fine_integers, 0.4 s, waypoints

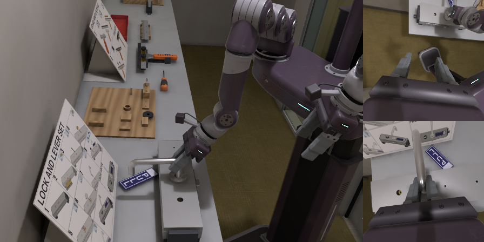R 495 -51 128, 53 -24 -82, -42 -91 -1, 18. L 348 255 380, 22 -29 -93, -53 -84 14, 60. Base. Camera 969 685 879, -46 -69 -56, -86 50 8
49484,-5124,12786,28146,-6187,9002,1847,34806,25480,38038,27828,-7638,4235,5968,0,0,0

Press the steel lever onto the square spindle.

48905,-5096,12499,28131,-6120,8849,0,34797,25454,38044,27828,-7640,4238,5968,-7,2,2
